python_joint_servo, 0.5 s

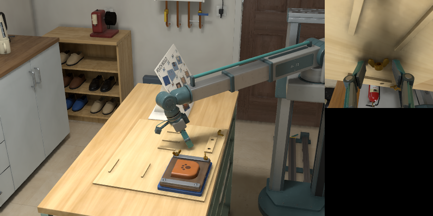R joints 51 84 178 176 6 -108 -166, 522 -539 28, -19 38 -91, -90 -44 0, 51. Torso joints 676. Base. Camera 2163 -218 996, -87 -23 -43, -25 97 -2
arm.servo_j([0.882, 1.470, 0.178, 0.176, 0.103, -1.893, -2.903])
arm.gripper.move(0.051)
torso.move(0.676)
base.move(0.000, 0.000, 0.000)

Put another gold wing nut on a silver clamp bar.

arm.servo_j([0.881, 1.468, 0.178, 0.176, 0.100, -1.890, -2.907])
arm.gripper.move(0.011)
